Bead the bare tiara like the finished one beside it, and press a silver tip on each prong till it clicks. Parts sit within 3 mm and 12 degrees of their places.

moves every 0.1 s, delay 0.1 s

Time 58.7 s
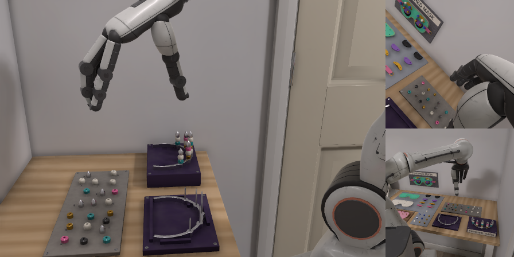C521 R478548419500600500407500463136t521485675i530648677m506649678r482650673l460647646e593500381

hold
Ri499500500m500498500
Ri497500500m500473498r500485502l500497502
Ri494500500m501437479r501441491l502469509
Ri493500499m502423446r502416458l509424494
Rm503444439r503429424l511413454
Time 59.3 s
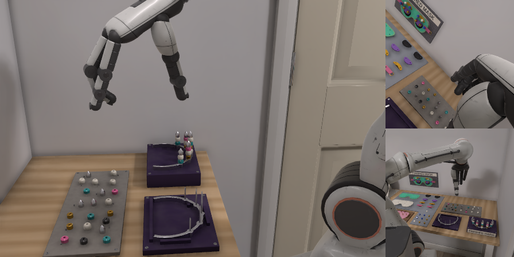C521 R478548419500600500407500463119t521485675i525648677m506601667r483608671l461627654e593500381

Rm502477456r501467433l506445432
Rm501495483r501494465l502484452
Rm500498491l499503479
Ri499501500m500500494r501501498l501501494
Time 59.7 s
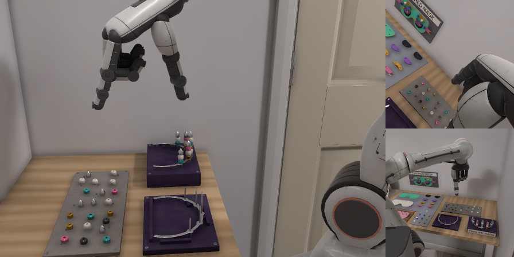C521 R478548419500600500407500463097t521484675i522643678m509562612r485557596l469554591e593500381

R497499501500502500500t500506501i499496500m500500495l501501495
R491498503500504500500t500511501i500490500
R481496507500508500500t500513501i500488500r500500499
R470494512500513500500t500513500i500496500
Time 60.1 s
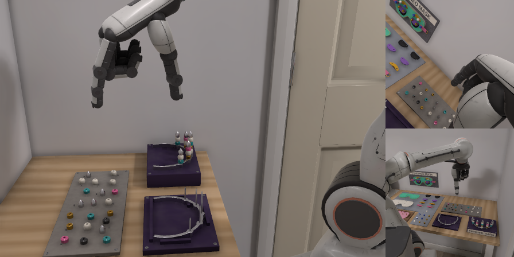C521 R476548420501600499405500468084t522493676i521635678m509562606r486557594l470555585e593500381

R464493515500516501500t500505500i500496500
R460494516501518501500i500499500
R460495516501519501500t500508501i500489501m500500498r500500498l500500498
R461496515501518502500t500503500i500499500m501500500r500499500l501500500
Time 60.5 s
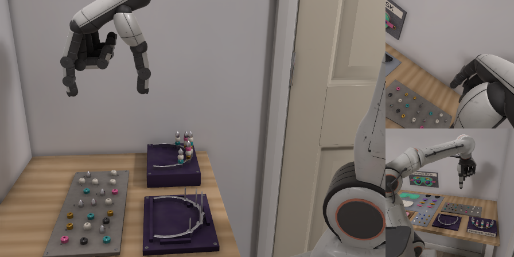C521 R460545426502600499400502492074t522500677i521630678m509562606r486557594l470555585e584498388

R469497512501515502500t500510501i500492501m500500498r500500499l501500499
R480498507501510502500t500498499i500504499m500500501r500500501l501500501
R489499504501505502500
Rl500500501
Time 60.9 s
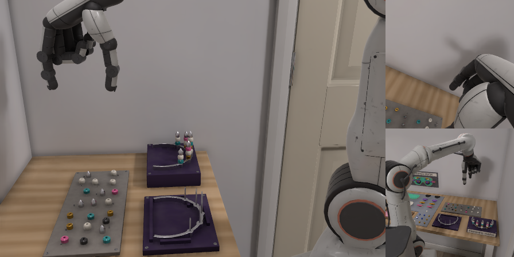C521 R448545431501600499401501511066t522507677i521626679m509562605r486557593l470555584e575498392

Rt500498500
hold
hold
hold
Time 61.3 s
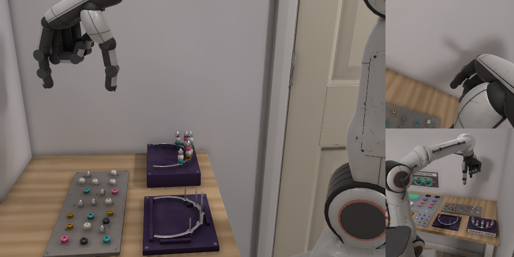C521 R447545431500600500401500511071t522503676i521629678m509562605r486557594l470555585e575498392

hold
R501499500
hold
R501499500
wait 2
B499500500
B492503500
B480507500
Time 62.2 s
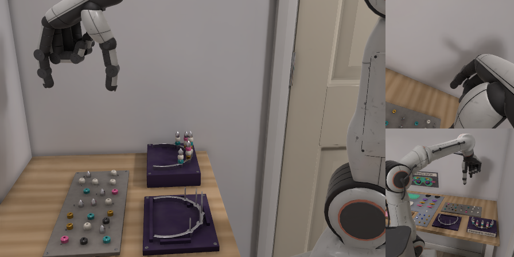C521 R448545431500600500401500511071t522503676i521629678m509562605r486557594l470555585e575498392

B466512500
B455516500
B448519499
B444520499
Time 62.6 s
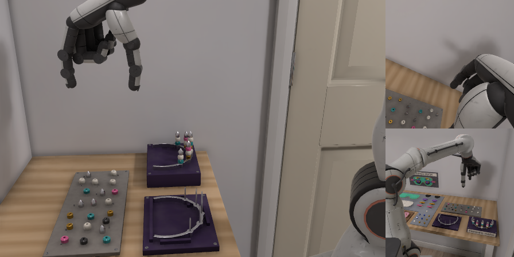C521 R461545432500600500401500511071t522503676i521629678m509562605r486557594l470555585e589498393

B444519500
B448518500
B455516500
B466512500
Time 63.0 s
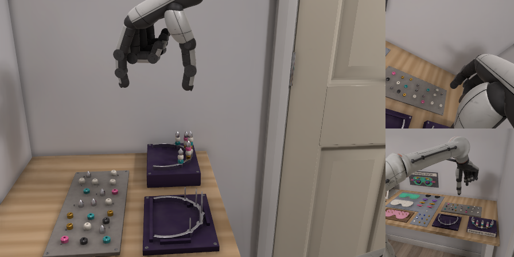C521 R487545433500600500401500511071t522503676i521629678m509562605r486557594l470555585e615498394

B478508500
hold
hold
hold
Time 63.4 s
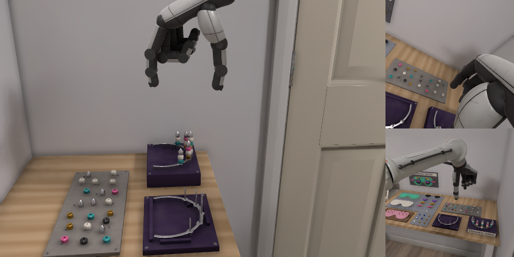C521 R499544433499600500401499511071t522503676i521629678m509562605r486557594l470555585e626498394

hold
hold
hold
hold
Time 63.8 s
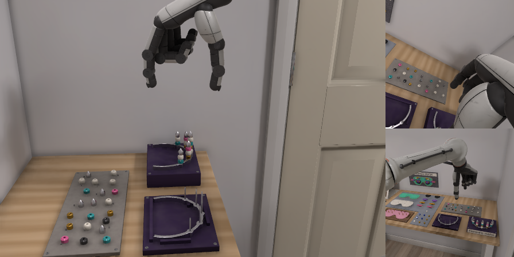C521 R498545433500600500401500511071t522503676i521629678m509562605r486557594l470555585e626498394

R497500495500497500500t500504500i500496500
R492503488500494500500t500509500i500491500
R485512479500489500500t500513500i500487500
R479522471500485500500t500512500i500487499
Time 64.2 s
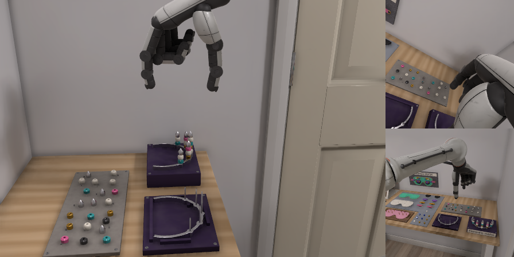C521 R496545431500600500400500507065t522507677i521625678m509562605r486557594l470555585e624498395

R475529466500483500500t500510498i500487491
R474533465500482500500t500509492i501488483
R474536466499482500500t500510485i502489481
R476538466499482501500t500507487i502490488
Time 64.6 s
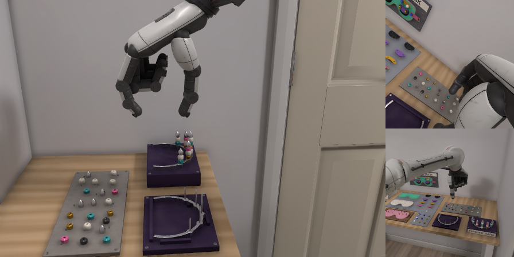C521 R486557417501600501402501482041t522522674i522606669m509562605r486557594l470555585e616498397

R477540468499483501500t500503492i502490495
R479541470499485501500t501506491i501490499
R480545473499486501500t502511493i501495500
R482547475499487501500t502511495i500495500
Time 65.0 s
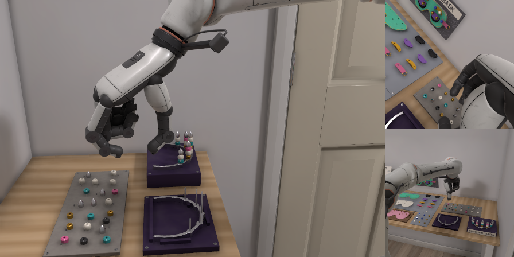C521 R475574403501600501410501457026t522530660i524594657m509562605r486557594l470555585e603501399

R486549480499490501500t501508499i500497500
R490546486499493501500t501504500
R495534493499496501500
R498523497t500502500
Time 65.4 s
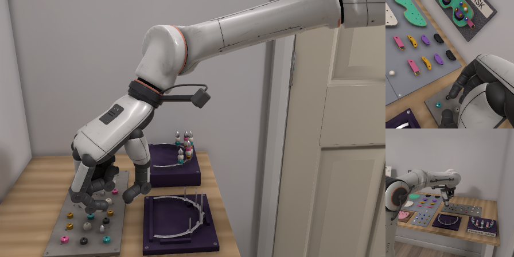C521 R468595394501600501418501443013t524542655i525590657m509562605r486557594l470555585e592505400

R501510500t500502500
R502503500500500501500t500502498i501495498m500500499r500500499l500500499
Rt500501500i500499500m500500501r500500501l501500500
Rt500503499i500496499m500500499r500500499l500500499
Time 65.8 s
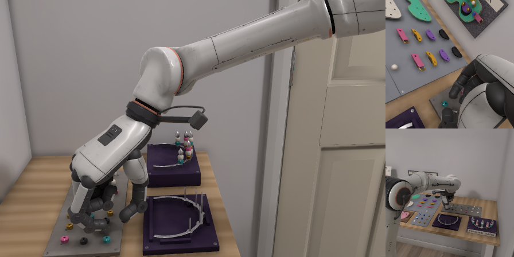C521 R468601394500600500418500442010t524544655i525589657m509562605r486557594l470555585e589506400

R501500501t500500501i500502501m500500501r500500501l501500500
R500502500i500501500
R500503499
R500504498
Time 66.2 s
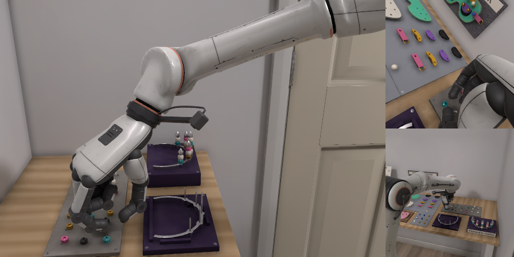C521 R468602394500600500418500442008t524545655i525588657m509562605r486557594l470555584e589506400

R500504498
R500504498
R500504498
R500504498
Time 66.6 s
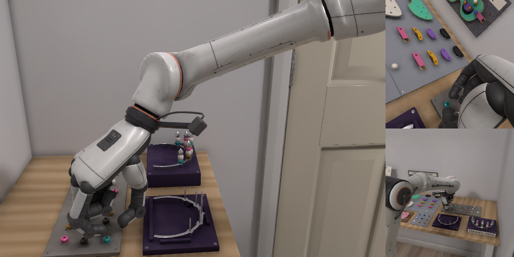C521 R467604393500600500418500442009t524545655i525588657m509562606r486557594l470555584e588507400

R500504498
R500503499
R499502499
R498502500
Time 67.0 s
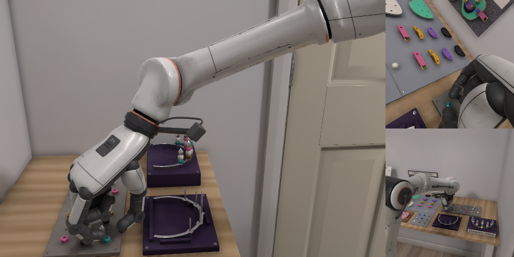C521 R467606392500600500418500442009t524545655i525588657m509562606r486557594l470555584e588507400

R498503500
R499503501
R499502500
R498502500
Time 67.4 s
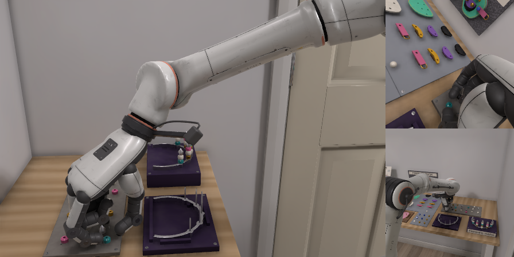C521 R466608392500600500418500442009t524545655i525588657m509562606r486557594l470555584e586508400

R498502500
R498502500
R499502500
R499503500
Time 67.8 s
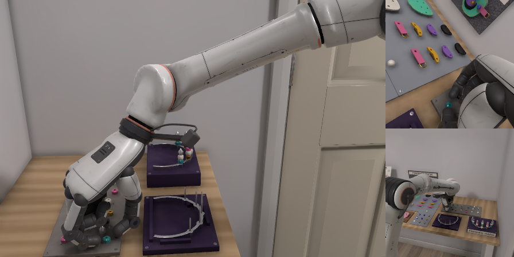C521 R465609392500600500418500442009t524545655i525588657m509562606r486557594l470555584e585508400

R498503500
R498502500
R501499500
hold
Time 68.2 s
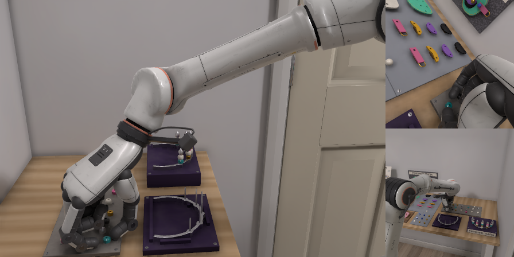C521 R463610392500600500418500442008t524545655i525587656m509562606r486557594l470555584e583509400

Ri499501501
hold
Ri499501501
hold
Rt500501500i500500501
R501498501t500505500i501496501
R502497501i501495500
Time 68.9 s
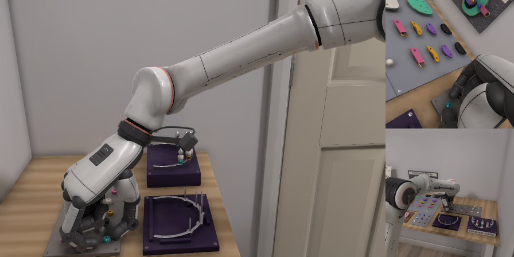C521 R464610392500600500418500442009t524545655i525588656m509562606r486557594l470555584e584509400

R503497500t500504500i501494500
R502497500t500503500i500494500
Ri500495500
Rt500503500i500494500
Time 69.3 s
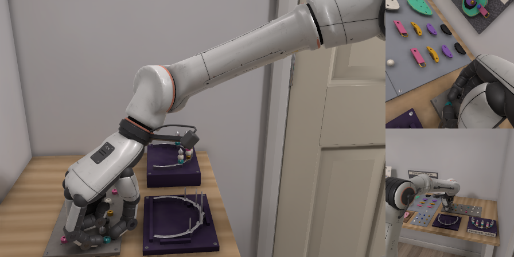C521 R464609392500600500418500442001t525550655i526582657m509562606r486557594l470555584e585509400

Rt500504500i501494500
Rt500500499i500498499
Rt501503497i501497497m500500498r500500498l500500499
Rt501505496i501495496m500499495r500500496l500500496
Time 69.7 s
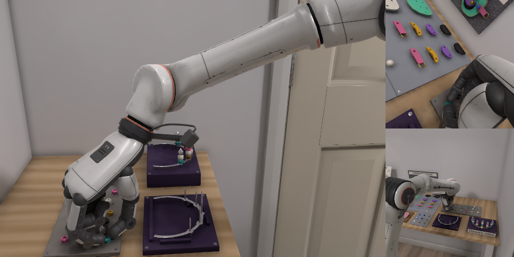C521 R464609392500600500418500442000t524551656i526578658m509562605r486557594l470555584e585509400

Rt501506497r500500496l501500496
Rt501507497i501494497m500500495r500500496l501501496
Rm500500495r500500496l501501496
Rt501505498i501495498r500500496
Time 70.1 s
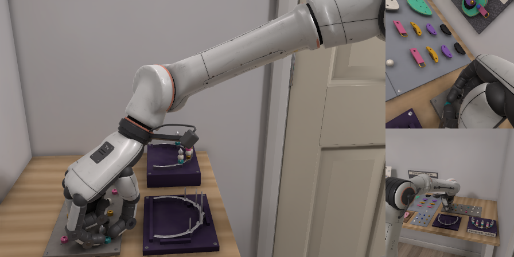C521 R464609392500600500418500442000t524551654i526579657m509561600r486557590l470556580e584509400

Rt500503499i500497499m500500496r500501496l500501497
Rm500501496r500501497l500501497
R501495500m500501498r499502498l500501498
R501489500t501503499r499502499l500501500
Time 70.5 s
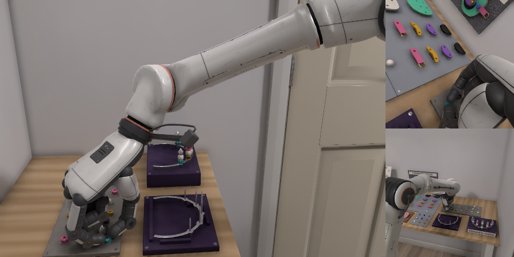C521 R464609392500600500418500442000t524551654i526579657m509561595r486557585l470557576e584509400

R507482501500501500500m500501501l500500501
R515478503500503500500
R528477504500506500500
R539480505500508500500t501504499i501496498l501500500
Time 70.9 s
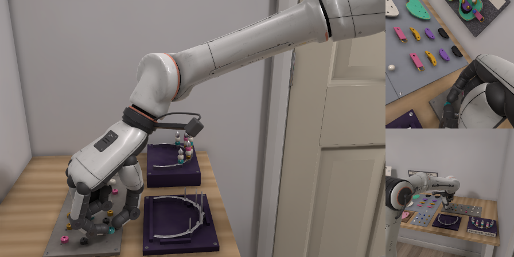C521 R467602393500600500417500444000t524551655i526579657m509563594r486559584l469558576e589506400

R546484506500509500500t501505498m500500499r500501498l501501499
R549487507500509500500i501495497m500501497r500501497l501501498
R548491506500509499500t501506497m500501496r500501497l500501497
R544495505500508499500i501494497r500501497
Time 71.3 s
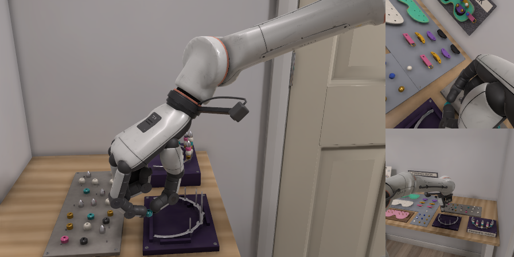C521 R486595395499600500410499456000t525551655i526579657m509563593r486560583l469558575e611499396

R534500505500506498500m500500498
R521503503500504498500
R509504502m500500499r499501499
hold
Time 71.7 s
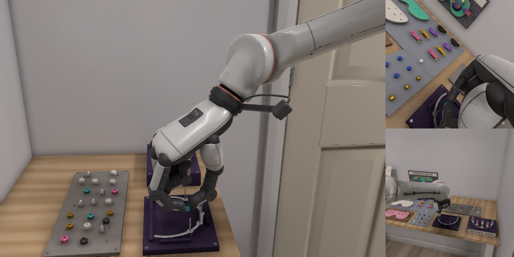C521 R500595397499600499406499465000t525551655i526579657m509564590r486560580l469559573e626498394

R501500500501500499500l500501499
Rt501504498i501496498
Rt500503499i500497499m500500502r500500501l501500501
Rm500499503r500499503l501498503
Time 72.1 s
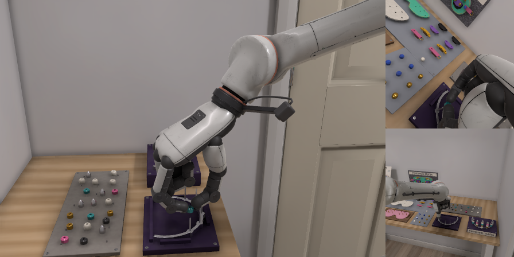C521 R501595397500600500406500465000t525551655i526579657m509564589r485561580l468560572e627497394

R500501500i500497498m500499504
R500502500r500499503l501499502
R500504500
R500504500
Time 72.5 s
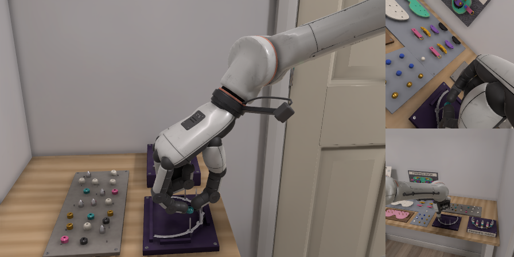C521 R501596397500600500406500465000t524551655i526579657m509562593r485560583l469558575e626497394

R500505500
R501505500
R501505500m500500502l501500501
R500504500
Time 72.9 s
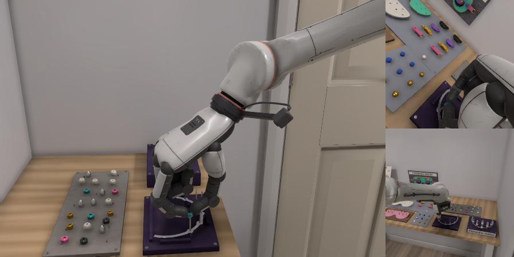C521 R501598397500600500406500465000t524551655i526579657m509563593r486559584l469558576e625498394

R500504500
R500505500
R501505500
R501505500
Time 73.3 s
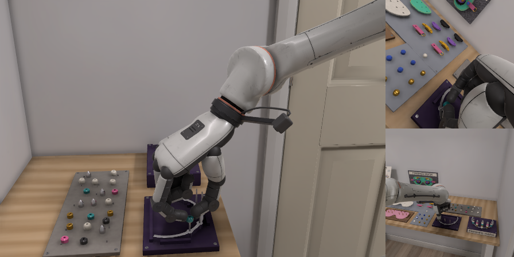C521 R501600397500600500406500465000t524551655i526578657m509562595r486559584l469558576e625498394

R500504500
R500505500
R500505500
R501505500
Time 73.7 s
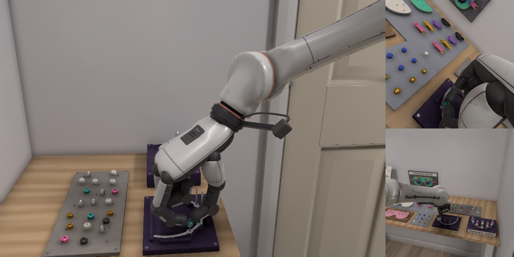C521 R501602397500600500406500465000t524551655i526578657m509562595r486559584l469558576e624498394

R501504500
R500504500t501503498i500498499
R500503500t500501500i500499500
R500502500t500499500i500501500
